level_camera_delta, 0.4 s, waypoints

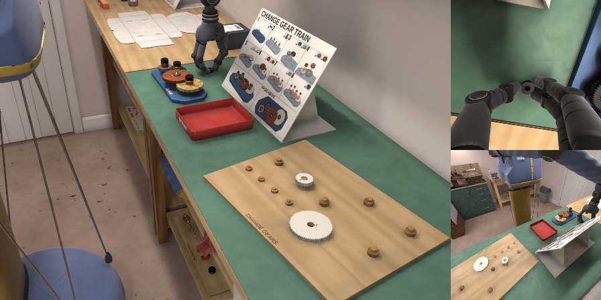R -51 689 1654, -1 100 1, -87 0 -50, 18, tips 0 -21 176, 15 20 178, -15 21 177. Base. Camera 1571, 0 54 84, 100 -1 0

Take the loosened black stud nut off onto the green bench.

R500494500500500500517t500490500i500510500m500509500 B500500500
